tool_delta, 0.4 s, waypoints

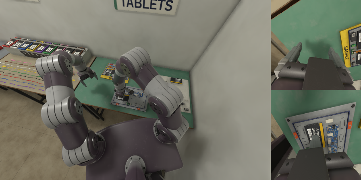R -103 692 365, 0 100 0, 24 0 97, 0. L -362 635 473, 0 100 1, 75 -1 67, 94. Base. Camera 722, 0 85 53, 100 0 0

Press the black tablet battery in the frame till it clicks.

R500500496501499500500 L501500500500500500500 B500500500
